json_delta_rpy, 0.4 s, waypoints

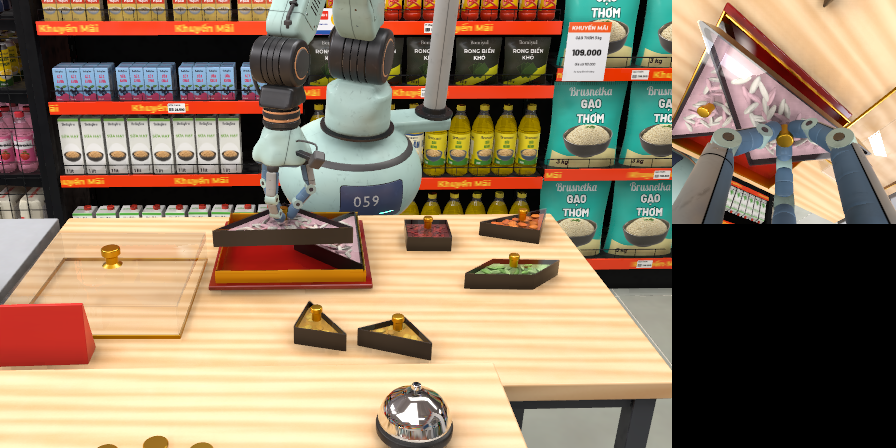R 348 -267 939, -1 -1 -100, -11 -99 1, 9, tips 0 -12 145, 12 6 145, -10 6 146. Base. Camera 1453 -523 1414, -87 28 -40, 30 95 0

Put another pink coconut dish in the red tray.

{"arm": {"position": {"x": 9.4, "y": 11.2, "z": -21.4}, "rotation": {"roll": 0.3, "pitch": -0.5, "yaw": -0.5}, "grip": 0.00, "thumb": {"thumb_x": 0.0, "thumb_y": 13.0, "thumb_z": -6.9}, "index": {"index_x": -16.1, "index_y": -8.4, "index_z": -10.0}, "middle": {"middle_x": 17.0, "middle_y": -10.2, "middle_z": -11.2}}}
